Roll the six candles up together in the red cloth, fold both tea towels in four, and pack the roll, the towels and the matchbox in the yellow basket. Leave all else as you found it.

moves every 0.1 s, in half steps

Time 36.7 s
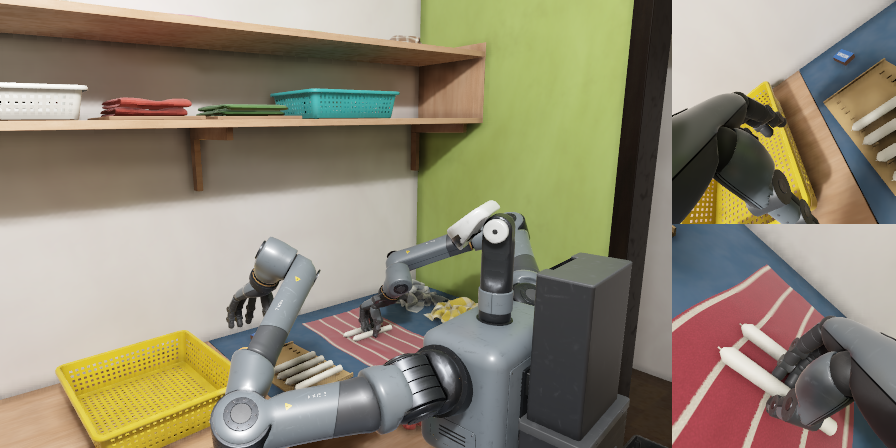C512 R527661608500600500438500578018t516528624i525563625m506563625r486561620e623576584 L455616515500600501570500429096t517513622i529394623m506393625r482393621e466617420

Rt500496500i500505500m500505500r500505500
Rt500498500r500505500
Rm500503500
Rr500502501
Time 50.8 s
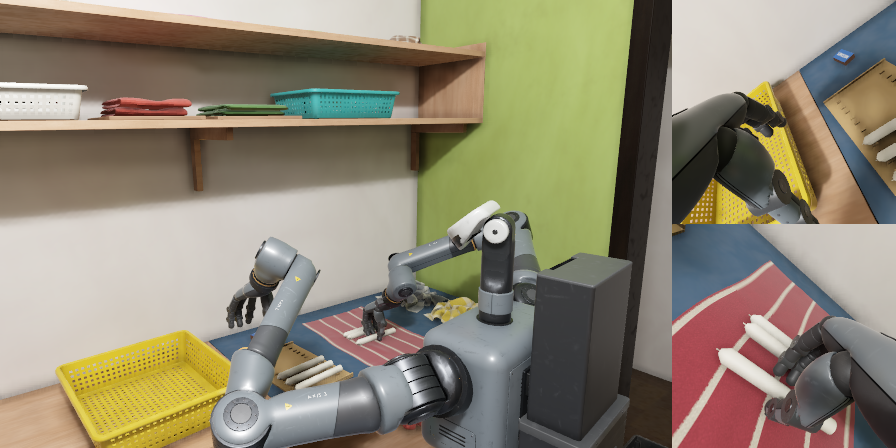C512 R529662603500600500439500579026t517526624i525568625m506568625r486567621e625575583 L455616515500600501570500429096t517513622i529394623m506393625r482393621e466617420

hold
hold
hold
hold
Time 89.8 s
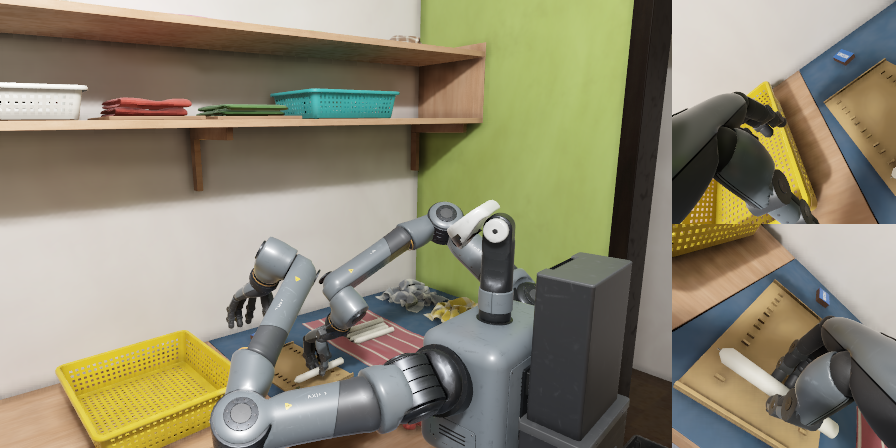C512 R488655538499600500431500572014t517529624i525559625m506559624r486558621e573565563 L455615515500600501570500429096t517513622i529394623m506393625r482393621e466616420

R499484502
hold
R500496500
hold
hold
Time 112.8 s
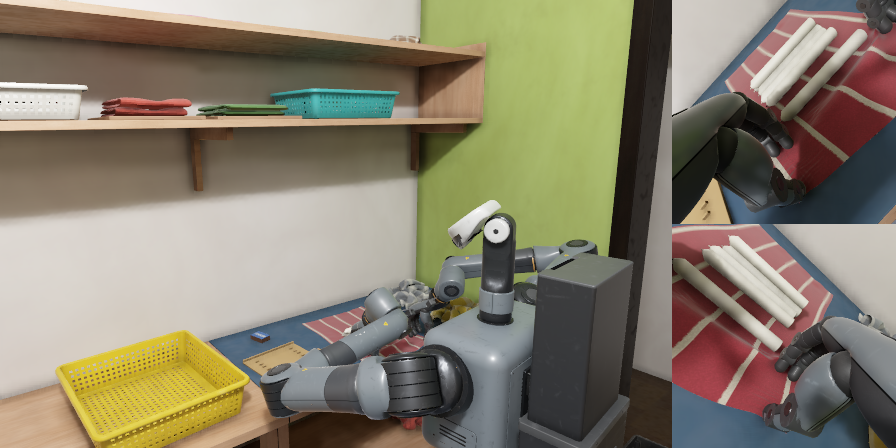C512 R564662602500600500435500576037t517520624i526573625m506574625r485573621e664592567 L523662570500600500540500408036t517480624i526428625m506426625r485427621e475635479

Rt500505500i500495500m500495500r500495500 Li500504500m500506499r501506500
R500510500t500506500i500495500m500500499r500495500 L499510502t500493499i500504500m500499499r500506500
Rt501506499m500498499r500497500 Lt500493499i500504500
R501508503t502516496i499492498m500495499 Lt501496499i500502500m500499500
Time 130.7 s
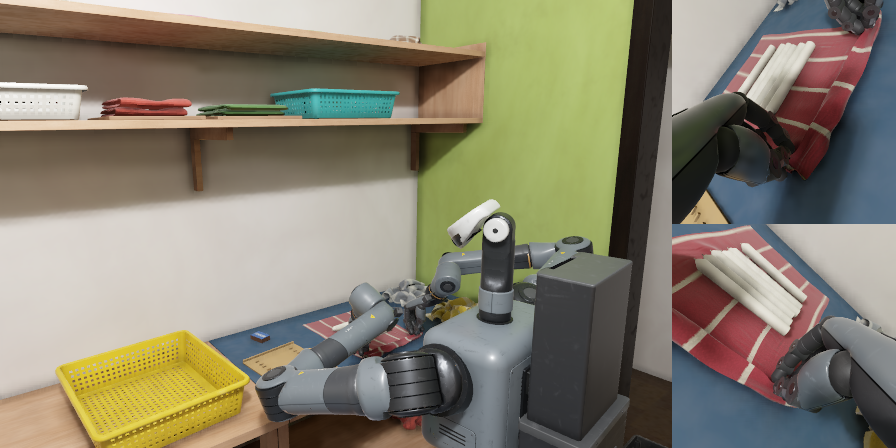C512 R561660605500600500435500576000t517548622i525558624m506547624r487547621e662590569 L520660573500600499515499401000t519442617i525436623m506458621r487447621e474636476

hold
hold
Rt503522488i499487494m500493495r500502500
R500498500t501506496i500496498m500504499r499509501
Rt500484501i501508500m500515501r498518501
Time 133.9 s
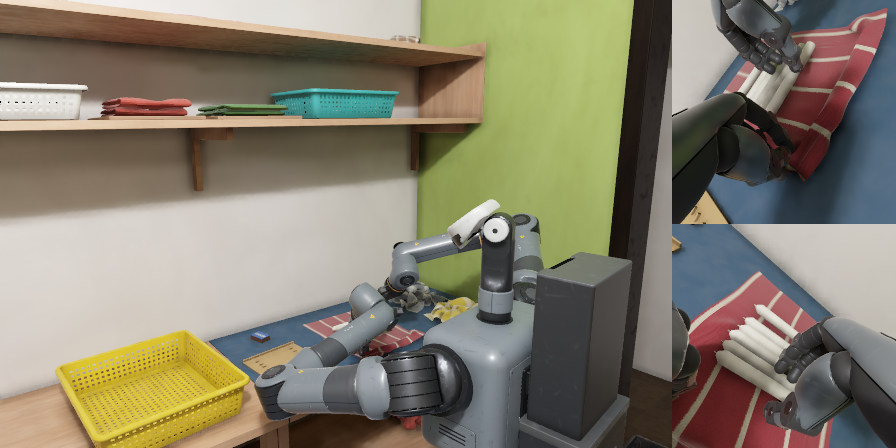C512 R531653603500600500439500579032t517523623i526571624m506571625r485571621e631577583 L520660573500600499515499401000t519442617i525435623m506458622r487447621e474635476

R499502497
R496506498
R495510497500498500500
R494514494500496500500
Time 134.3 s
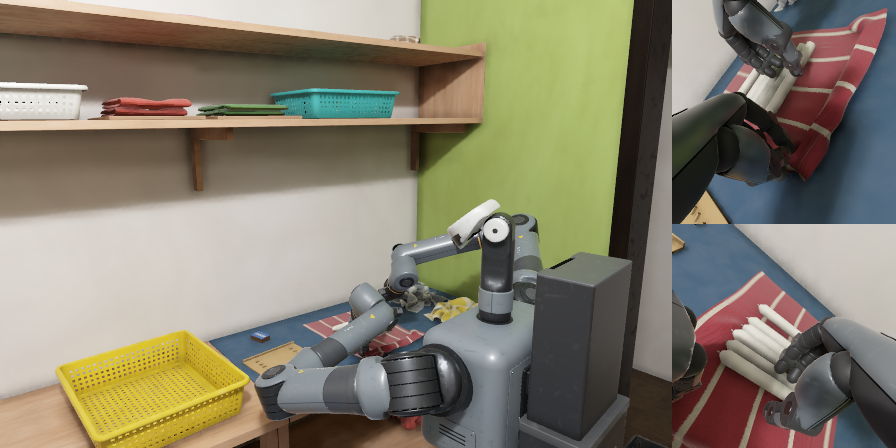C512 R530654603500600500439500579032t517523623i526571624m506571625r485571621e630577583 L520660573500600499515499401000t519442617i525435623m506458622r487447621e474635476

R494514494500496500500
R496514495499496502500
R496512495
R497508496500498500500
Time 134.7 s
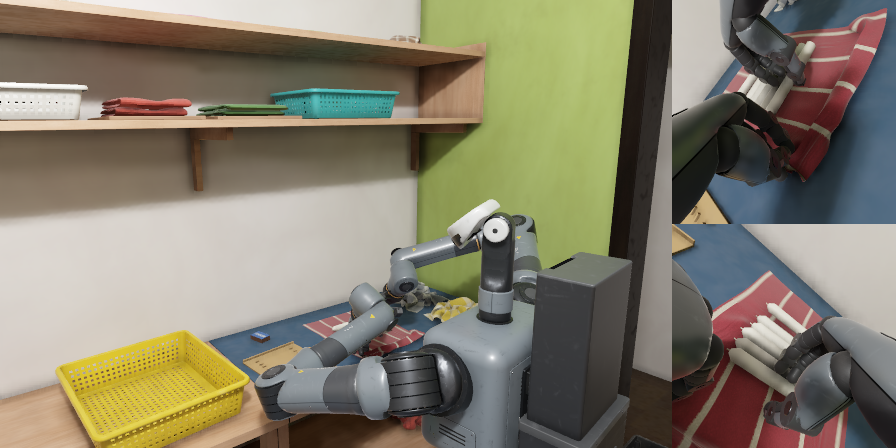C512 R529658601499600500436500577032t517523623i526571624m506571625r485571621e629578584 L520660573500600499515499401000t519442617i525435623m506458622r487447621e474635476

hold
hold
R500500500
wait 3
R501502498
R502504496
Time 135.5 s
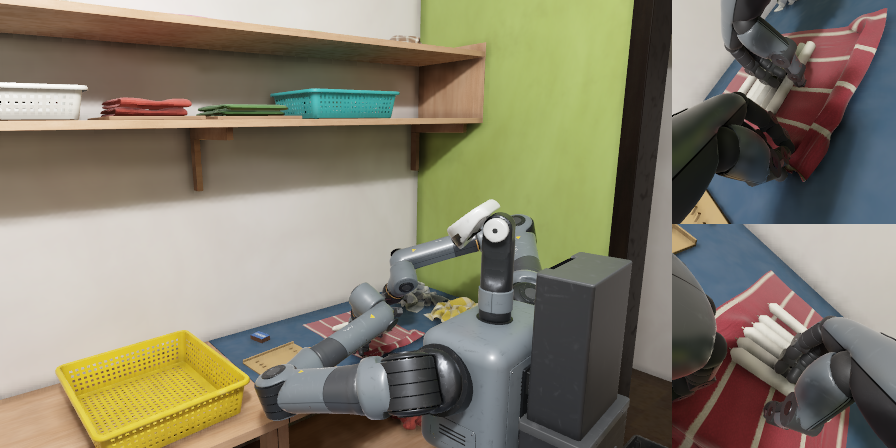C512 R529658601500600500436500577032t517523623i526571624m506571625r485571621e629578584 L520660573500600499515499401000t519442617i525435623m506458622r487447621e474635476

R502504496
R503504495
R503506495
R504508497
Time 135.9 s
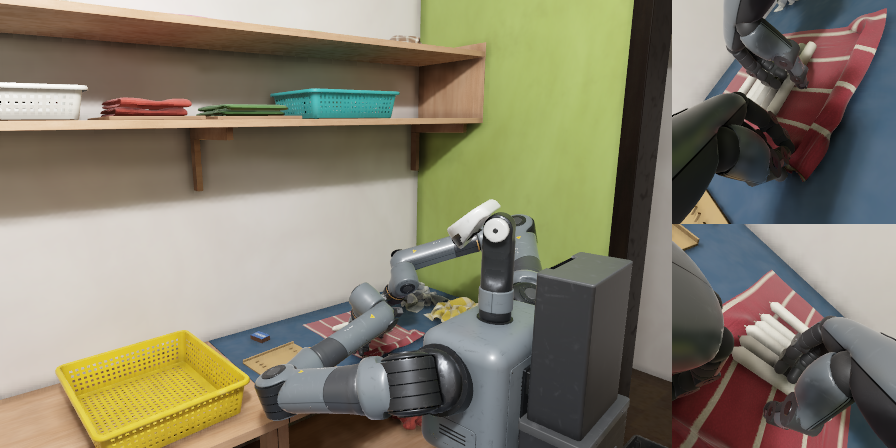C512 R529658600499600501436499577031t517523623i526571624m506570624r485571621e629578584 L520660573500600499515499401000t519442617i525435623m506458622r487447621e474635476

R499500502500500500500
Rm500502501
Rm500502501
hold
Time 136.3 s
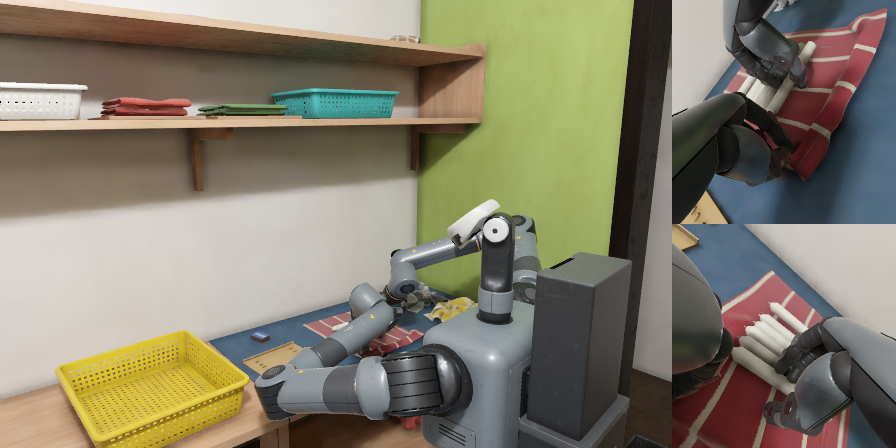C512 R529658601499600501436499577032t517523623i526571624m506571624r485571621e629578584 L520660573500600499515499401000t519442617i525435623m506458622r487447621e474635476

hold
hold
R500502500498500499500
R503502499
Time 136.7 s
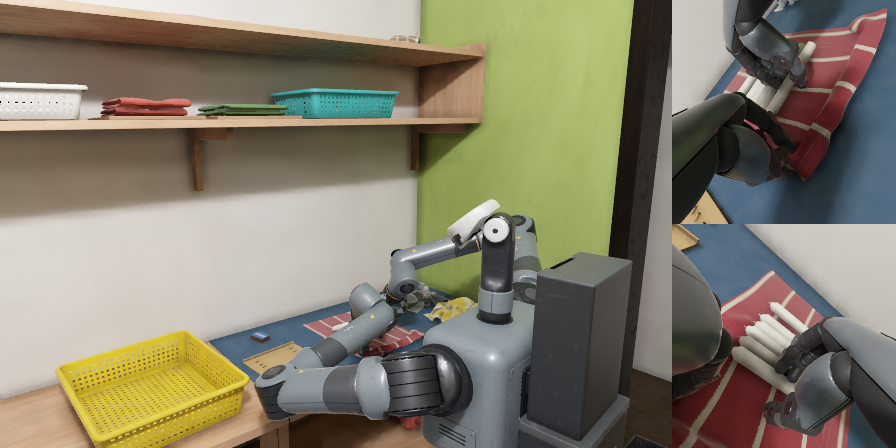C512 R529658601500600500436500577032t517523623i526571624m506572625r485571621e629578584 L520660573500600499515499401000t519442617i525435623m506458622r487447621e474635476

R505502496
R506502494
R506500494
R505502496
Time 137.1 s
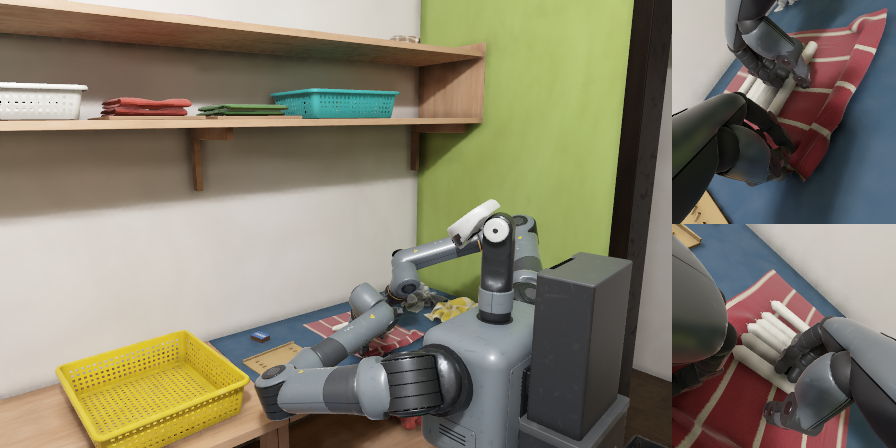C512 R530658599500600500436500577032t517523623i526571624m506571625r485571621e630578583 L520660573500600499515499401000t519442617i525435623m506458622r487447621e474635476

R505502496
R506500494
R505500496
R503502495m500499500
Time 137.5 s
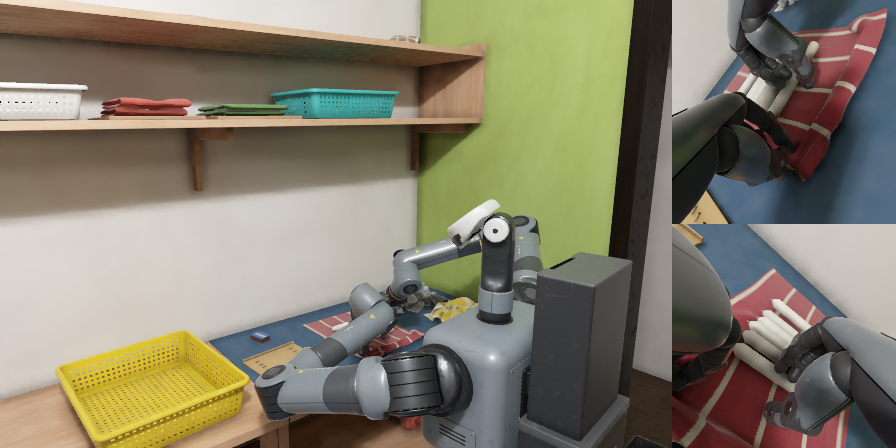C512 R531658599500600500436500577032t517523623i526571624m506572625r485571621e631578583 L520660573500600499515499401000t519442617i525435623m506458622r487447621e474635476

R503500495
R506500494
R506500494
R503500495
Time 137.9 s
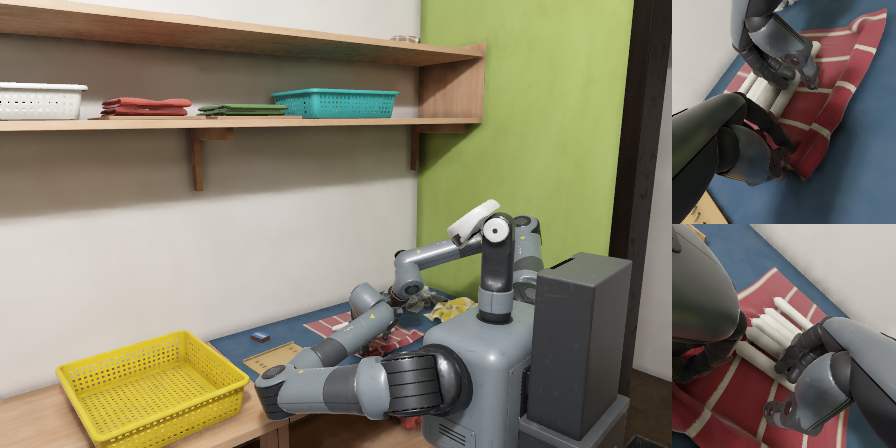C512 R532658597500600500436500577032t517523623i526571624m506571625r485571621e632578583 L520660573500600499515499401000t519442617i525435623m506458622r487447621e474635476

R503500495
R503500495
R505500496
R506502494
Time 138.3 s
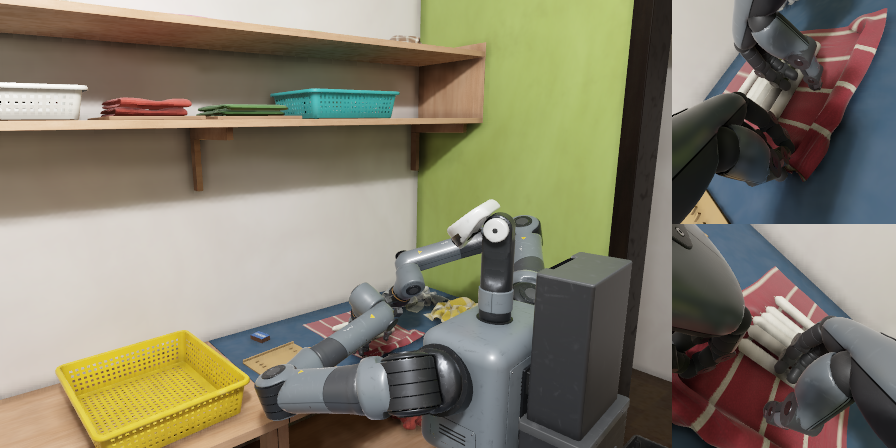C512 R533658596500600500436500577032t517523623i526571624m506571625r485571621e633578583 L520660573500600499515499401000t519442617i525435623m506458622r487447621e474635476

R506502494
hold
hold
hold
R497496501
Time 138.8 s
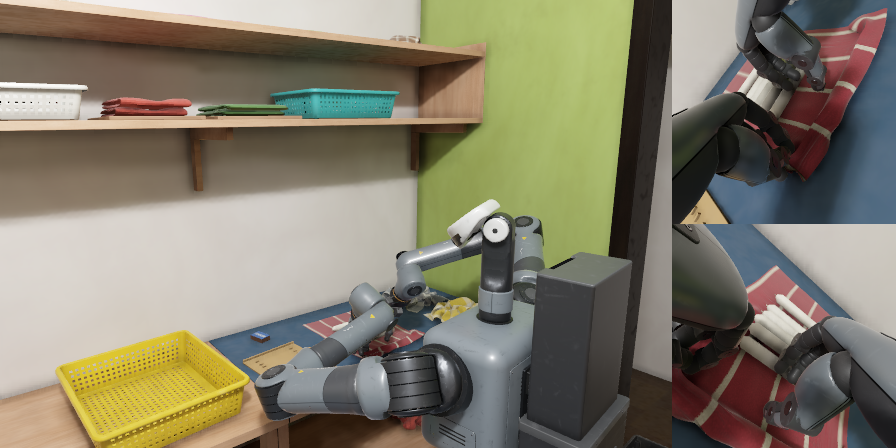C512 R534659596500600500436500577032t517523623i526571624m506571625r485571621e633578583 L520660573500600499515499401000t519442617i525435623m506458622r487447621e474635476

R495492502
R492490507
R489492512
R487498516
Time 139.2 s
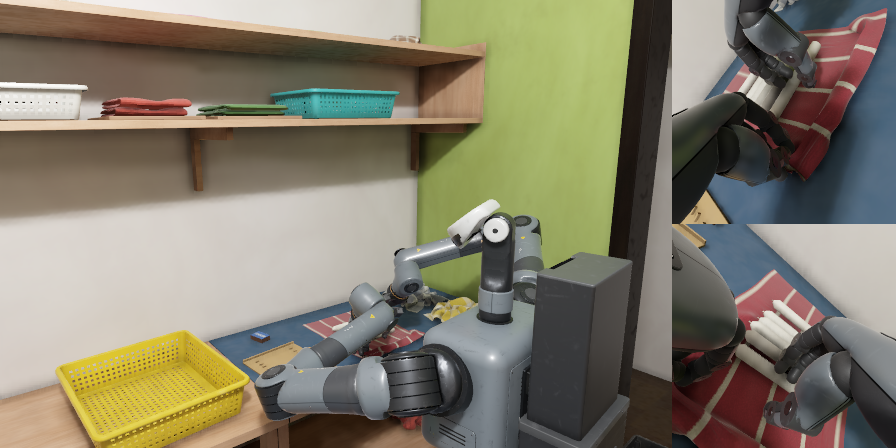C512 R532657597500600500436500577032t517523623i526571624m506571625r485571621e632578583 L520660573500600499515499401000t519442617i525435623m506458622r487447621e474635476

R486502517501500498500
R490506515
R492510511
R497512505
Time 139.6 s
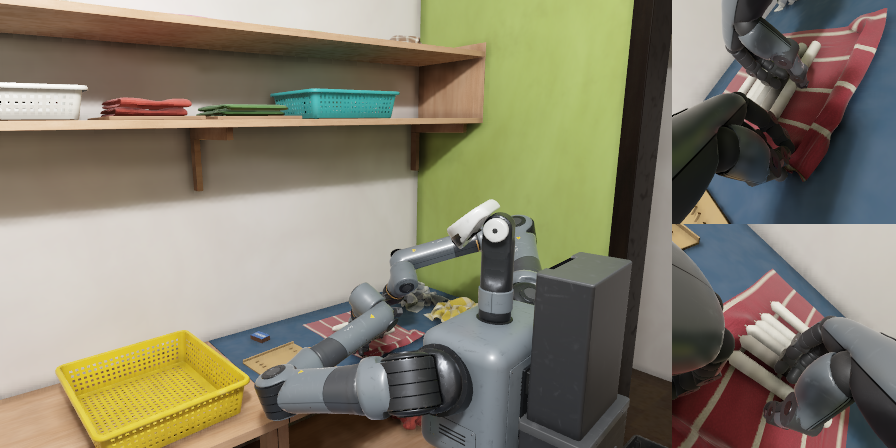C512 R529658600501600500436500577032t517523623i526571624m506571625r485571621e629578584 L520660573500600499515499401000t519442617i525435623m506458622r487447621e474635476

R499510502
R500506500
hold
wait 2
R501500498
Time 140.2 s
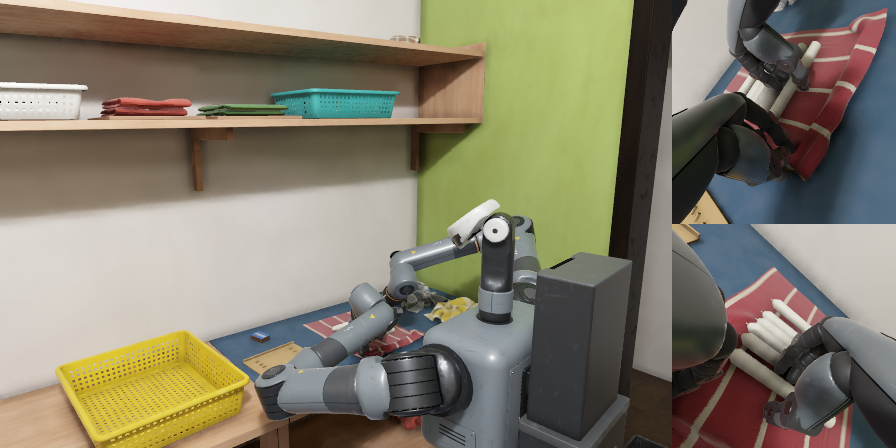C512 R529660601501600500436500577032t517523623i526571624m506571625r485571621e628578584 L520660573500600499515499401000t519442617i525435623m506458622r487447621e474635476

R502500496
R502500496
R503502495
R506502494m500501500
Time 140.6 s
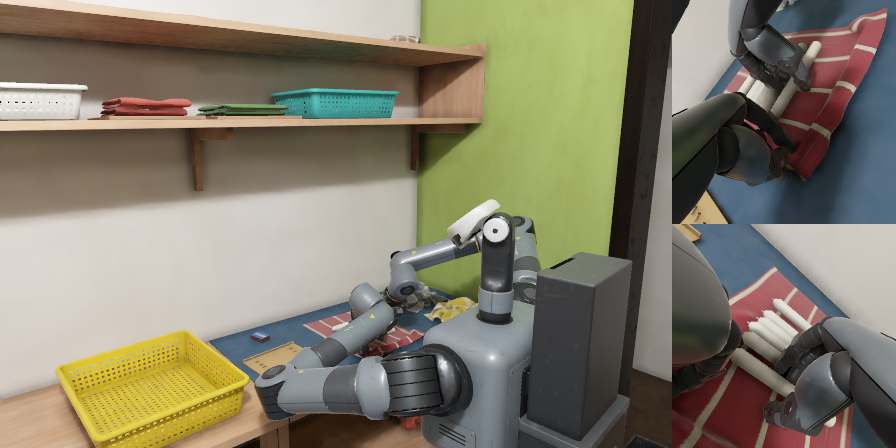C512 R530660600500600500436500577032t517523623i526571624m506571625r485571621e629578584 L520660573500600499515499401000t519442617i525435623m506458622r487447621e474635476

R506502494
R503504495
R503504495
R505504496
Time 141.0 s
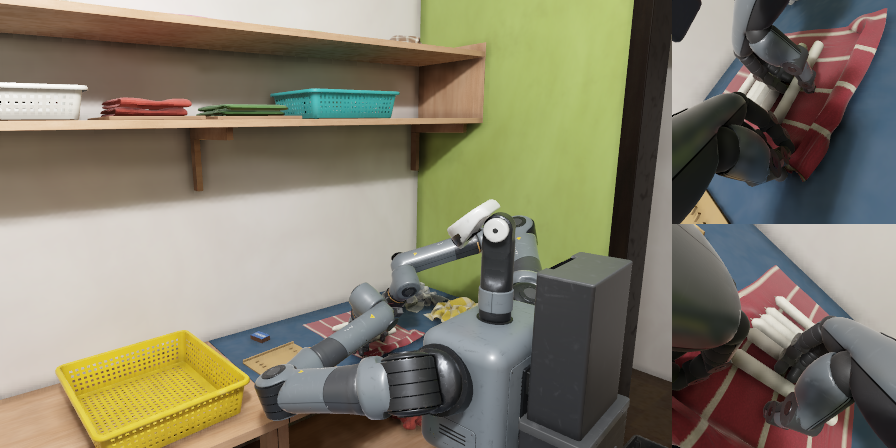C512 R531660599501600500436500577032t517523623i526571624m506572625r485571621e629579584 L520660573500600499515499401000t519442617i525435623m506458622r487447621e474635476

R505504496m500499500
R502506496
R501506498
R500504500
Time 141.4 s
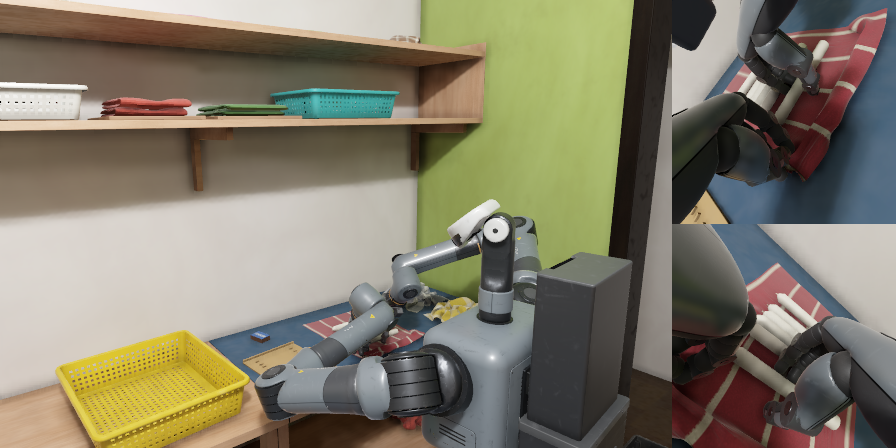C512 R531662598501600500436500577032t517523623i526571624m506571625r485571621e630579584 L520660573500600499515499401000t519442617i525435623m506458622r487447621e474635476

R500504500
hold
R501500498
hold
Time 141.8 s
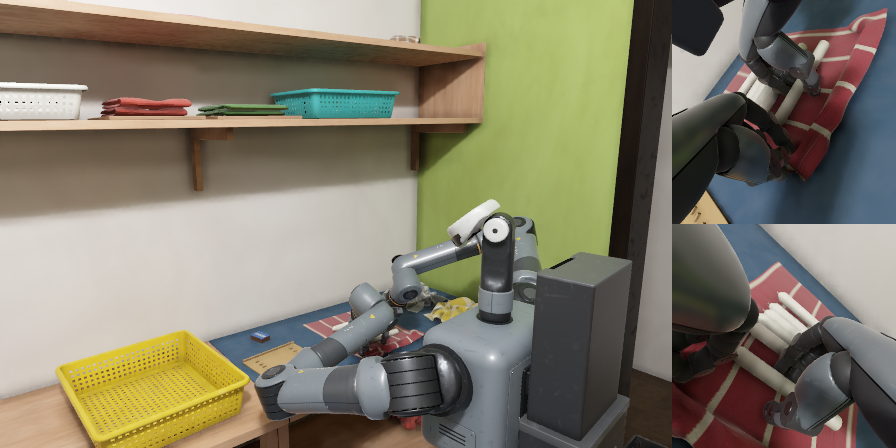C512 R531662598501600500436500577032t517523623i526571624m506571625r485571621e629579584 L520660573500600499515499401000t519442617i525435623m506458622r487447621e474635476

hold
hold
hold
R498500504499500502500t500504500i500496500m500495500r500495500
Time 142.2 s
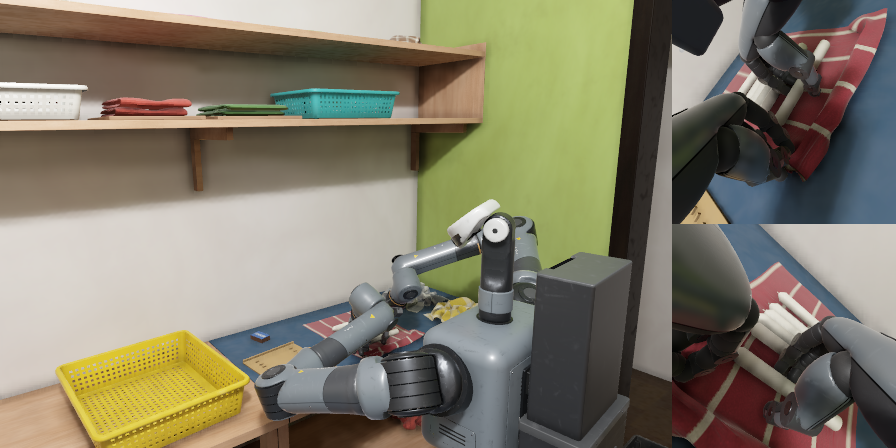C512 R531662598501600500436500577032t517523623i526571624m506571625r485571621e629579584 L520660573500600499515499401000t519442617i525435623m506458622r487447621e474635476

R497500505
R497502505500502500500t500504500i500496500m500494500r500495500
R495502504t500504500i500496500m500494500r500495500
R496500503500502500500i500496500m500494500r500495500
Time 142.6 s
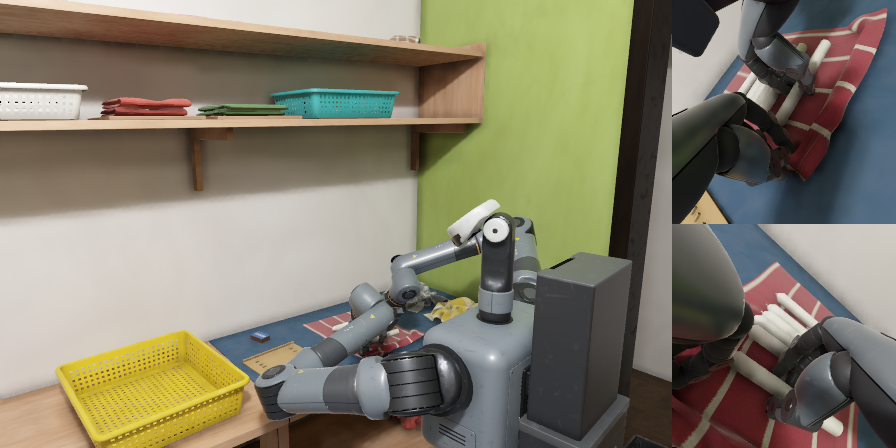C512 R530662599500600500437500577019t517528623i525566625m506563625r486564621e629579584 L520660573500600499515499401000t519442617i525435623m506458622r487447621e474635476

R500500500t500503500i500496500m500494500r500495500
Rt500501500i500496500m500499499r500495500
Rt500499500i500496500m500500499r500495500
Ri500495500r500495500
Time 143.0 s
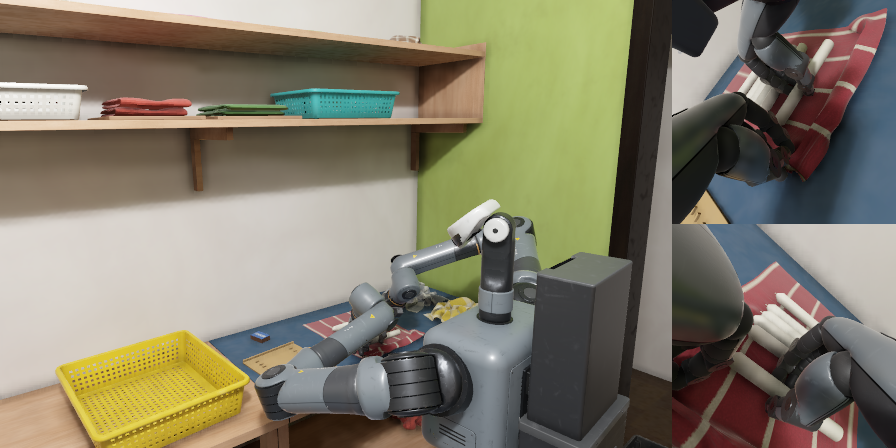C512 R531662599500600500437500578017t517528624i525561625m506561624r486559621e629579584 L520660573500600499515499401000t519442617i525435623m506458622r487447621e474635476

Ri500495500r500500499
Rt500503500i500499500r500499500
Rt500508499i500498499m500498500r500499500
Rt500512497i500496498m500497499r500499500
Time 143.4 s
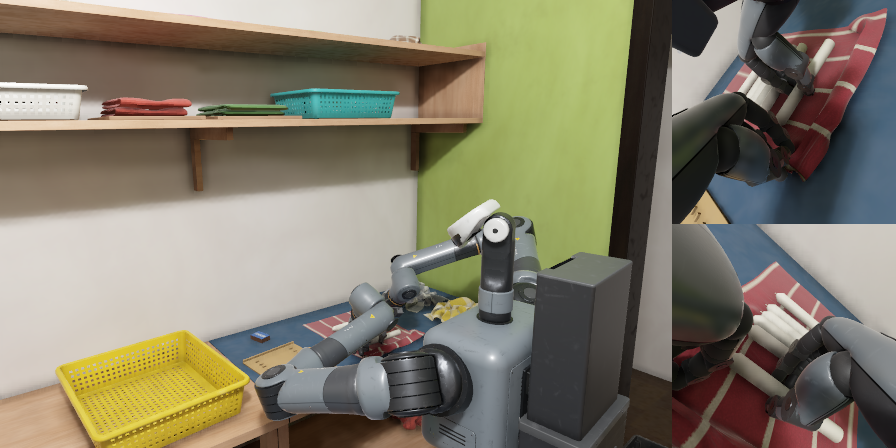C512 R531662599500600500437500578015t517529624i525560625m506560624r486558621e629579584 L520660573500600499515499401000t519442617i525435623m506458622r487447621e474635476

Rt501513497i500494498m500496499r500498499
hold
hold
R500494500
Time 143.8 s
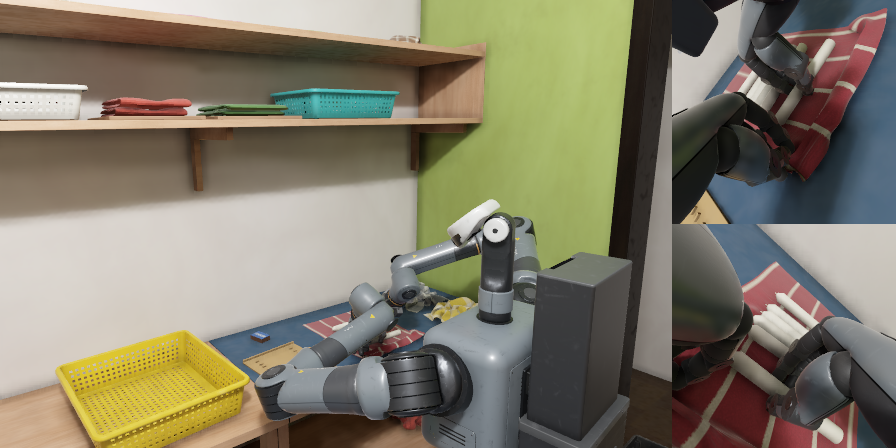C512 R531662599500600500437500578013t517530624i525560625m506559624r486558621e629579584 L520660573500600499515499401000t519442617i525435623m506458622r487447621e474635476

R499488502500498500500
R496482503
R495476504500498500500
R493476508
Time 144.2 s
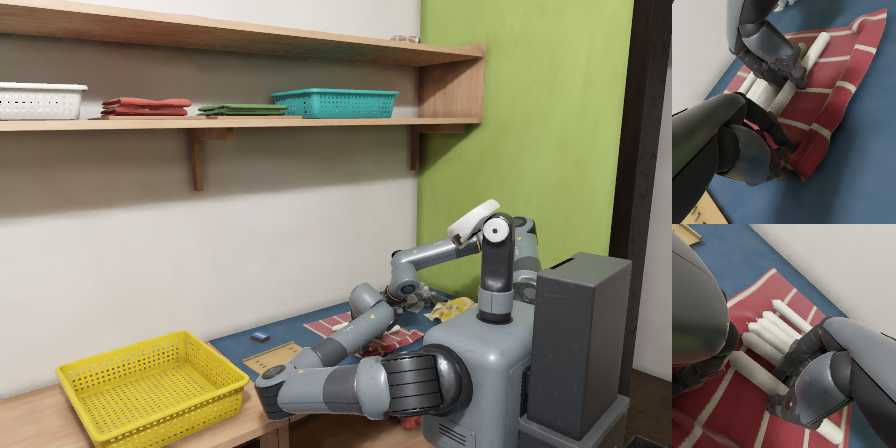C512 R530659600500600500436500577013t517530624i525560625m506559624r486558621e630579584 L520660573500600499515499401000t519442617i525435623m506458622r487447621e474635476

R489478512
R485484515
R484488516
R485494519e484494500
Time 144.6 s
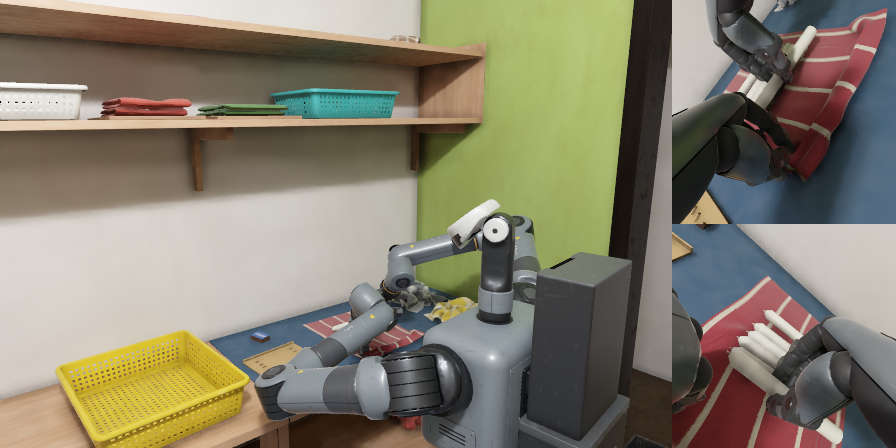C512 R527655603500600500436500577013t517530624i525560625m506559624r486558621e628578584 L520660573500600499515499401000t519442617i525435623m506458622r487447621e474635476

R484498521
R482498520
R483500518
R485502519
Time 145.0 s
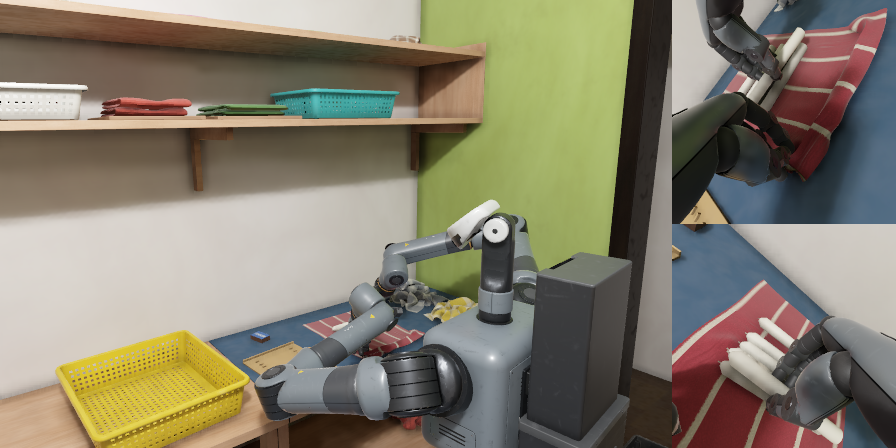C512 R523655608500600500436500577013t517530624i525560625m506559624r486558621e624578585 L520660573500600499515499401000t519442617i525435623m506458622r487447621e474635476

R486502517
R489506512
R494508506
R499506502
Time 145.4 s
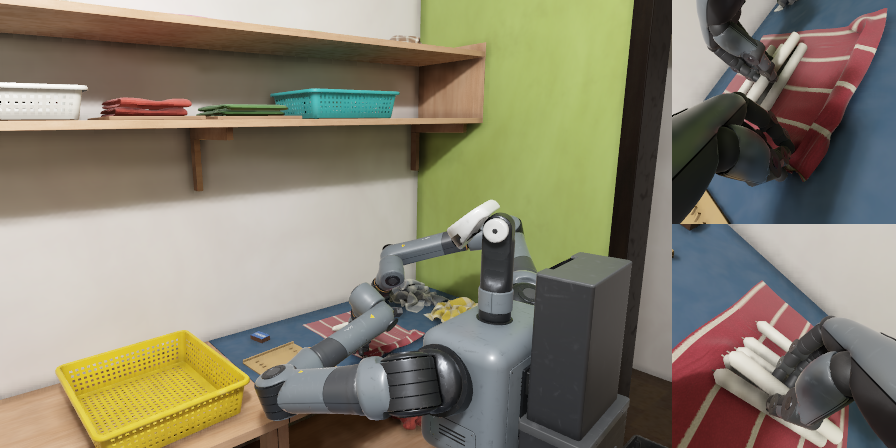C512 R521656610500600500436500577013t517530624i525560625m506559624r486558621e621579586 L520660573500600499515499401000t519442617i525435623m506458622r487447621e474635476

hold
hold
hold
R500500500500498500500
R500500500500496500500
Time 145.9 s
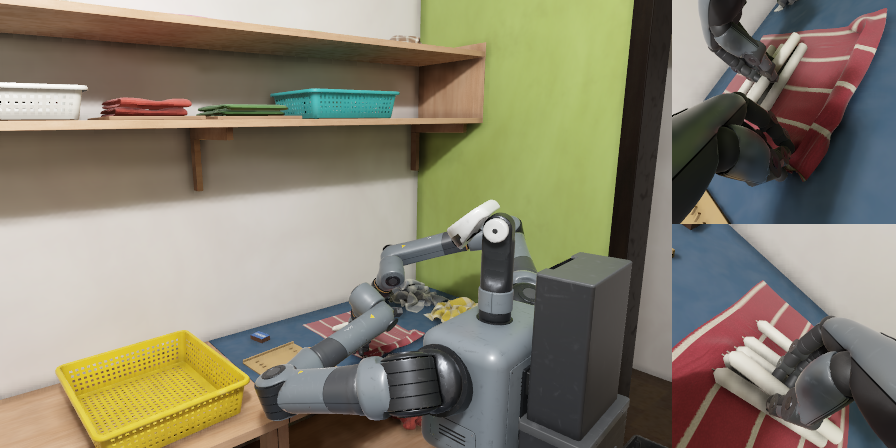C512 R521657610500600500436500576013t517530624i525560625m506559624r486558621e621579586 L520660573500600499515499401000t519442617i525435623m506458622r487447621e474635476

R500502500500494500500
R500504500500494500500
R502504501500494500500
R502504501
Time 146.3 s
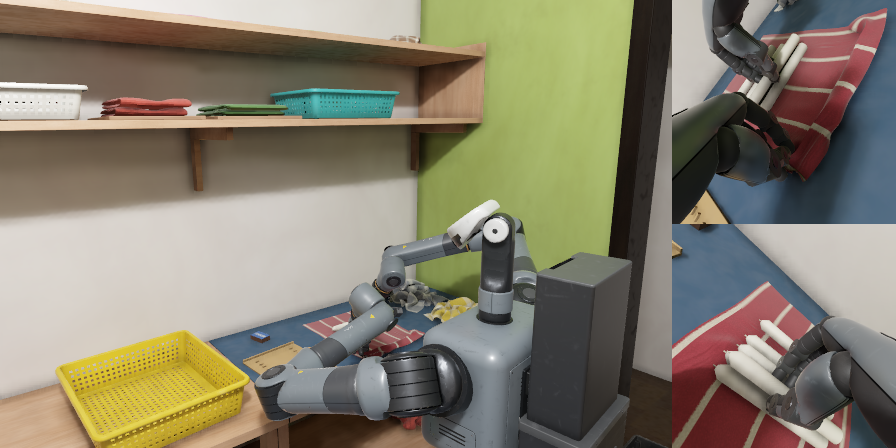C512 R521657610500600500432500573013t517530624i525560625m506559624r486558621e622579586 L520660573500600499515499401000t519442617i525435623m506458622r487447621e474635476

R500502500
hold
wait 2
Rt500506499i500497499m500499500r500499500
Rt500501500i500499500m500499500r500499500
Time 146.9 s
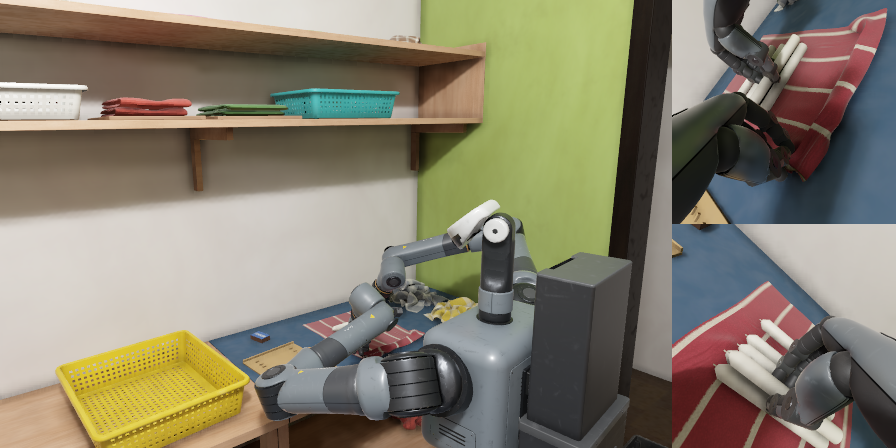C512 R521658610500600500432500573013t517530624i525560625m506559624r486558621e622580586 L520660573500600499515499401000t519442617i525435623m506458622r487447621e474635476

Rt500499500i500501500m500501500r500501500
Rt500499500i500502500m500502500r500502500
Rt500498500i500503500m500503500r500503500
Rt500498500i500503500m500503500r500503500
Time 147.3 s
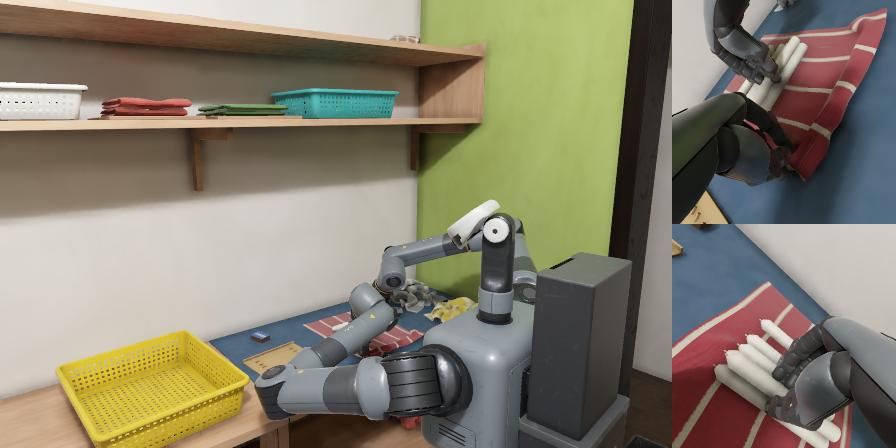C512 R521658610500600500432500573018t517527624i525562625m506562625r486560621e622580586 L520660573500600499515499401000t519442617i525435623m506458622r487447621e474635476

Rt500497500i501506500m500506500r499508500
Rt500499500i500504500
hold
hold
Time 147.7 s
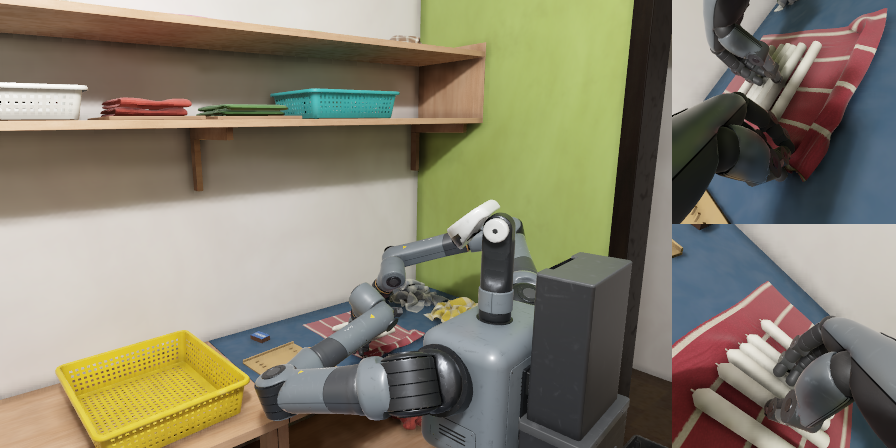C512 R521658610500600500432500573025t517525624i525567625m506567625r486567621e622580586 L520660573500600499515499401000t519442617i525435623m506458622r487447621e474635476

hold
hold
hold
hold
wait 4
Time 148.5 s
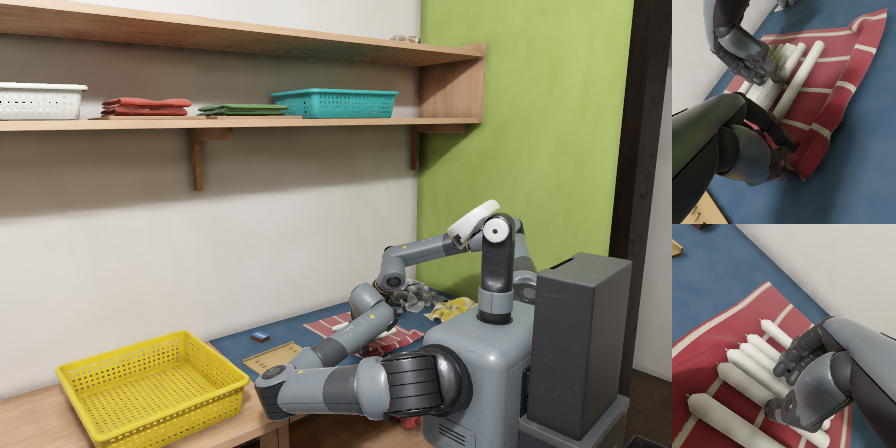C512 R521658610500600500432500573025t517525624i525567625m506567625r486568621e622580586 L520660573500600499515499401000t519442617i525435623m506458622r487447621e474635476

R500490500
R500480500
R498470504
R494466511
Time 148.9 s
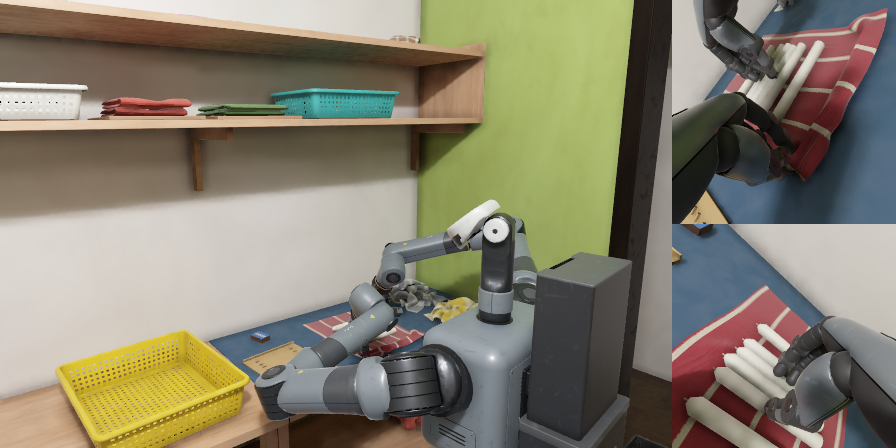C512 R521654611500600500432500573025t517525624i525567625m506567625r486568621e623579585 L520660573500600499515499401000t519442617i525435623m506458622r487447621e474635476

R484476521500502500500
R476492530
R475500534500504500500
R475502537502504501500
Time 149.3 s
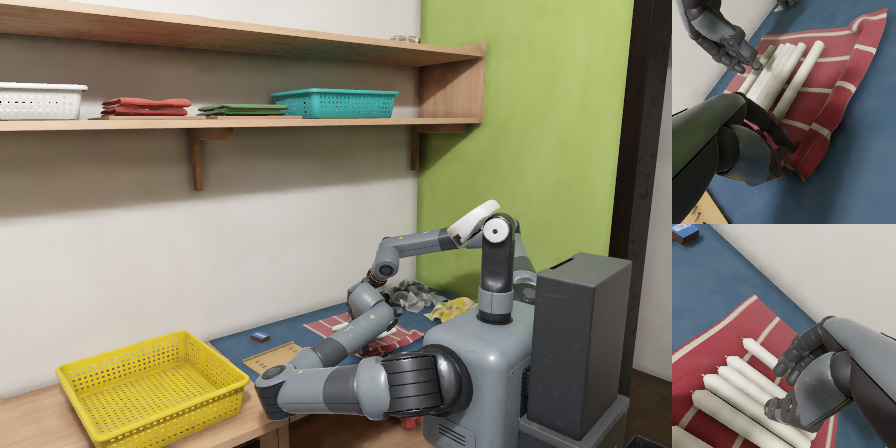C512 R517651617500600500433500575025t517526624i525567625m506567625r486568621e619579586 L520660573500600499515499401000t519442617i525435623m506458622r487447621e474635476

R475502534502504501500e467500502
R475500534500504500500
R474500536500504500500
R476506535502504501500
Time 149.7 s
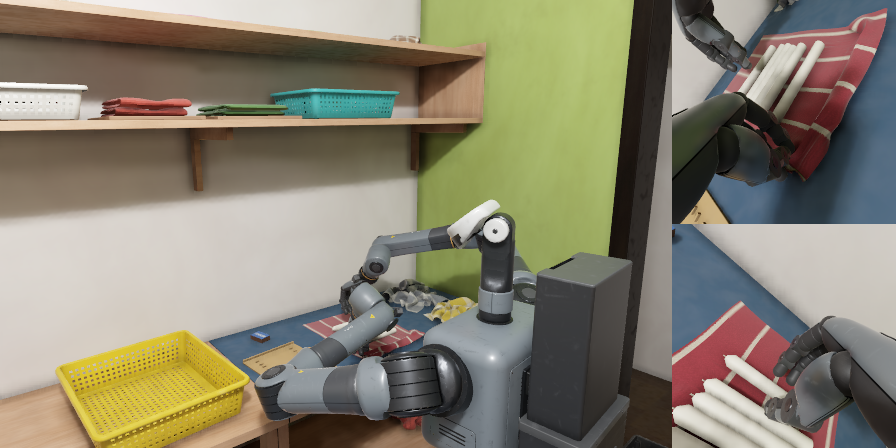C512 R512651623500600500435500576025t517526624i525567625m506568625r486568621e611581587 L520660573500600499515499401000t519442617i525435623m506458622r487447621e474635476

R485520524502504501500
R492532511
R497532505
R499522502
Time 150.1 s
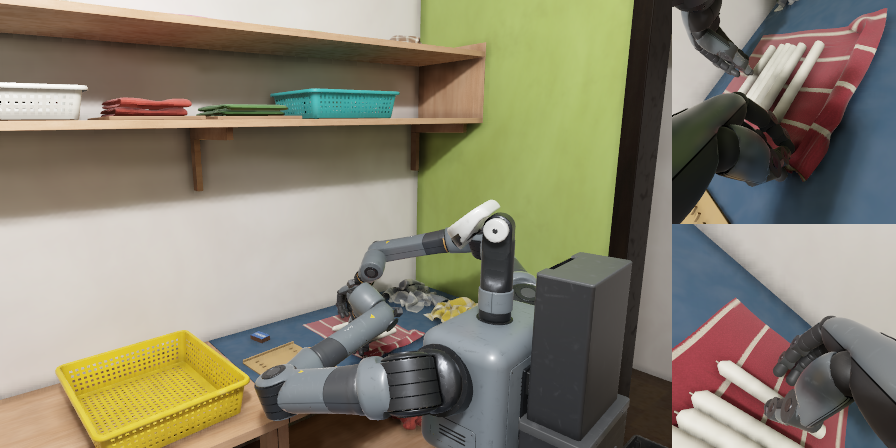C512 R508657628500600500437500577025t517526624i525567625m506568625r486568621e607583588 L520660573500600499515499401000t519442617i525435623m506458622r487447621e474635476

R501512498
R501504498
hold
hold
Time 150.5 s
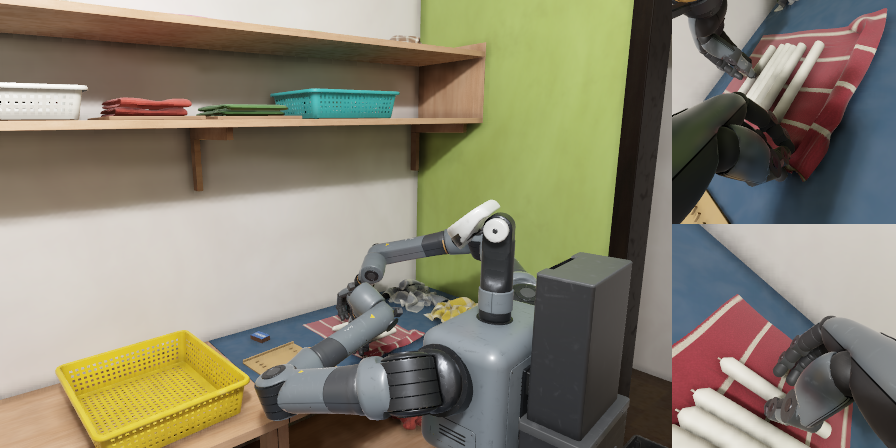C512 R508658628500600500437500578025t517526624i525567625m506568625r486568621e607584588 L520660573500600499515499401000t519442617i525435623m506458622r487447621e474635476

R501488498
R506480494
R515482481
R525490466
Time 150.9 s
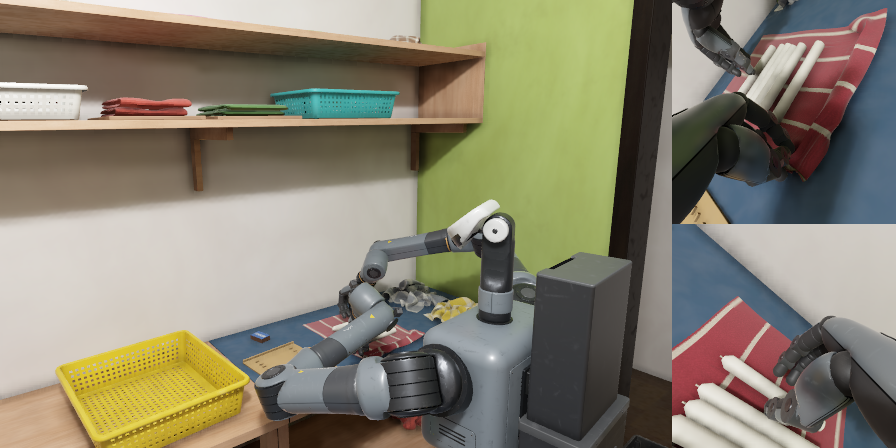C512 R510656626500600501437499578025t517526624i525567625m506568625r486568621e609582588 L520660573500600499515499401000t519442617i525435623m506458622r487447621e474635476

R531494460
R533498461
R531500460498498499500
R532500458e532486492
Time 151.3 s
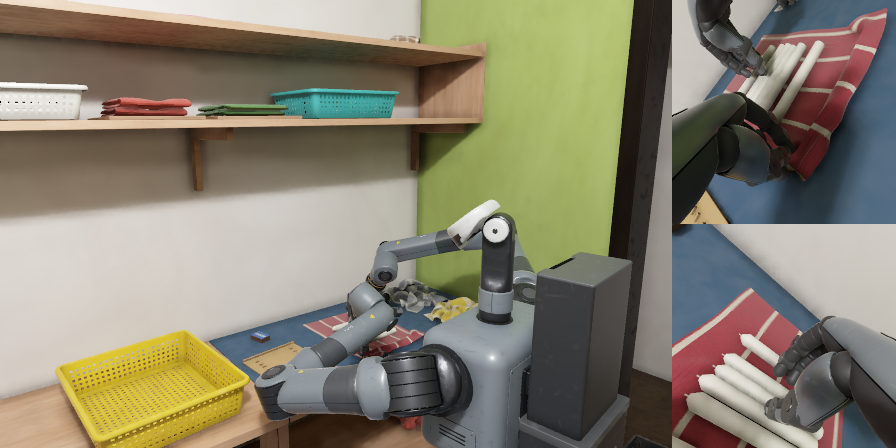C512 R518655616500600500436500577025t517526624i525567625m506568625r486568621e617580587 L520660573500600499515499401000t519442617i525435623m506458622r487447621e474635476

R531500460
R531500460
R533500461
R533500461
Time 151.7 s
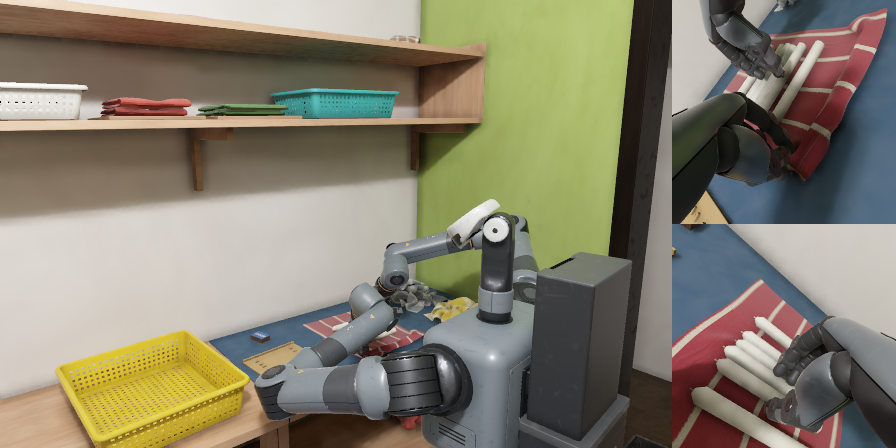C512 R525655608500600500436500577025t517526624i525567625m506568625r486568621e625578585 L520660573500600499515499401000t519442617i525435623m506458622r487447621e474635476

R531502460500498500500
R529506464
R520516477
R508520490
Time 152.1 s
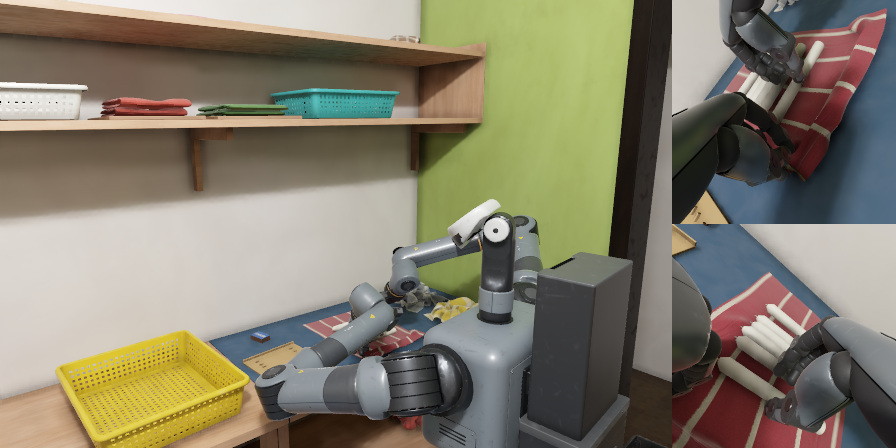C512 R530657601499600501436499576025t517526624i525567625m506568625r486568621e630578583 L520660573500600499515499401000t519442617i525435623m506458622r487447621e474635476

R501516498
hold
hold
hold
